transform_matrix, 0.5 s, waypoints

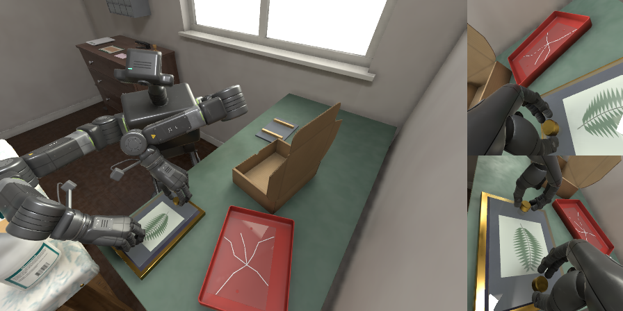R 569 -200 34, 0 1 -100, 12 99 1, 27, tips 15 26 125, 24 68 125, 7 68 126, -10 40 66, -21 39 59. L 483 -46 33, 0 0 -100, -73 -68 0, 28, tips 15 -25 125, 23 -68 125, 7 -68 125, -10 -40 66, -22 -39 59. Base. Camera 934 -32 605, -67 28 -68, 40 92 -1
right matrix: -0.992 0.125 0.005 0.569 0.125 0.992 0.005 -0.200 -0.004 0.006 -1.000 0.034; gripper: 0.027; thumb: 0.015 0.026 0.125; index: 0.024 0.068 0.125; middle: 0.007 0.068 0.126; ring: -0.010 0.040 0.066; little: -0.021 0.039 0.059
left matrix: 0.682 -0.732 0.001 0.483 -0.732 -0.682 0.000 -0.046 0.000 -0.001 -1.000 0.033; gripper: 0.028; thumb: 0.015 -0.025 0.125; index: 0.023 -0.068 0.125; middle: 0.007 -0.068 0.125; ring: -0.010 -0.040 0.066; little: -0.022 -0.039 0.059
base: 0.000 0.000 0.000

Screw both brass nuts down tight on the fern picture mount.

right matrix: -0.959 0.284 0.003 0.569 0.284 0.959 -0.004 -0.201 -0.004 -0.003 -1.000 0.034; gripper: 0.005; thumb: 0.015 0.029 0.124; index: 0.024 0.059 0.125; middle: 0.007 0.063 0.126
left matrix: 0.554 -0.833 0.000 0.483 -0.833 -0.554 0.003 -0.047 -0.003 -0.001 -1.000 0.032; gripper: 0.005; thumb: 0.015 -0.028 0.124; index: 0.024 -0.063 0.126; middle: 0.007 -0.059 0.125; little: -0.021 -0.039 0.059
